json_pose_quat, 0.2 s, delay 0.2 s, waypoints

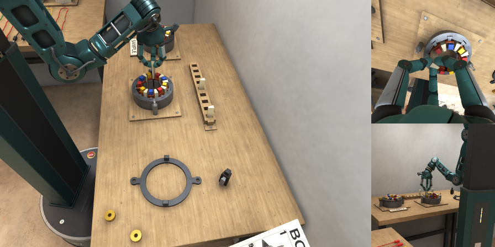R 327 233 126, -1 -1 -100, 11 -99 1, 6, tips 0 -11 151, 10 6 151, -10 6 152. Base. Camera 510 -456 665, -4 62 -78, 99 13 5
{"arm": {"position": [0.327, 0.233, 0.126], "rotation": [0.004, 0.999, 0.053, -0.005], "gripper": 0.006, "thumb": [0.000, -0.011, 0.151], "index": [0.010, 0.006, 0.151], "middle": [-0.010, 0.006, 0.152]}, "base": [0.000, 0.000, 0.000]}

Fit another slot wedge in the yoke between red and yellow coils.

{"arm": {"position": [0.327, 0.233, 0.120], "gripper": 0.000, "thumb": [0.000, 0.001, 0.144], "index": [-0.006, -0.003, 0.141], "middle": [0.011, -0.004, 0.138]}}
